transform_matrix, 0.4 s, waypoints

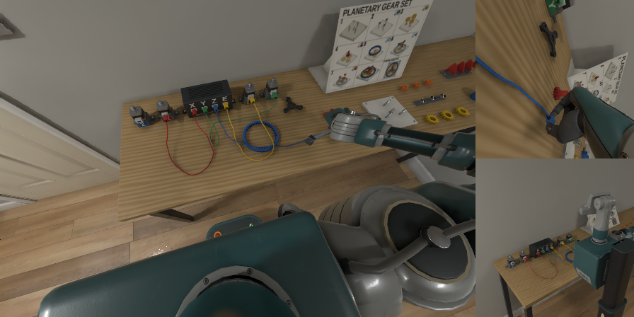R 366 -504 29, -10 -59 -80, 99 -15 -2, 5, tips 15 31 124, 16 57 126, 7 45 64, -10 42 57, -22 42 52. Base. Camera 110 -22 562, 41 -11 -91, -27 -96 0
matrix: 0.112 0.988 -0.104 0.366 0.796 -0.152 -0.586 -0.504 -0.595 -0.017 -0.803 0.029; gripper: 0.005; thumb: 0.015 0.031 0.124; index: 0.016 0.057 0.126; middle: 0.007 0.045 0.064; ring: -0.010 0.042 0.057; little: -0.022 0.042 0.052
base: 0.000 0.000 0.000

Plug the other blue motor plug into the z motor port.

matrix: -0.039 0.999 0.009 0.390 0.806 0.037 -0.591 -0.472 -0.591 -0.016 -0.807 0.113; gripper: 0.000; thumb: 0.016 0.039 0.122; index: 0.017 0.049 0.123; ring: -0.010 0.043 0.056; little: -0.022 0.042 0.051
